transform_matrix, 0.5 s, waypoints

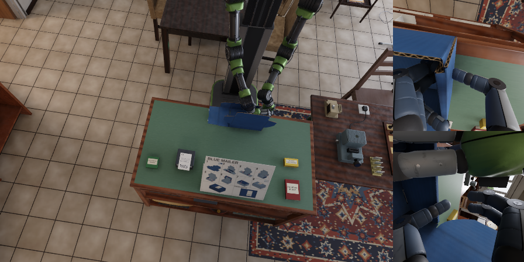R 544 136 105, 6 92 -38, -18 39 90, 27, tips 0 -21 128, 12 22 131, -12 22 130. L 484 130 25, 16 -7 -98, 0 100 -7, 4, tips 0 -4 125, 12 -23 128, -12 -26 141. Base. Camera 1498 -374 1797, -43 1 -90, -9 99 5
right matrix: -0.981 -0.183 0.061 0.544 -0.015 0.389 0.921 0.136 -0.193 0.903 -0.385 0.105; gripper: 0.027; thumb: 0.000 -0.021 0.128; index: 0.012 0.022 0.131; middle: -0.012 0.022 0.130
left matrix: -0.987 0.004 0.161 0.484 -0.006 0.998 -0.066 0.130 -0.161 -0.067 -0.985 0.025; gripper: 0.004; thumb: 0.000 -0.004 0.125; index: 0.012 -0.023 0.128; middle: -0.012 -0.026 0.141
base: 0.000 0.000 0.000

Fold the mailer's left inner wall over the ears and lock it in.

right matrix: -0.982 -0.184 0.052 0.544 -0.019 0.369 0.929 0.142 -0.190 0.911 -0.366 0.103; gripper: 0.030; thumb: 0.000 -0.025 0.130; index: 0.012 0.023 0.130
left matrix: -0.987 0.008 0.162 0.485 -0.002 0.998 -0.065 0.129 -0.162 -0.065 -0.985 0.026; gripper: 0.000; thumb: 0.000 -0.014 0.116; index: 0.012 -0.004 0.116; middle: -0.012 -0.024 0.140
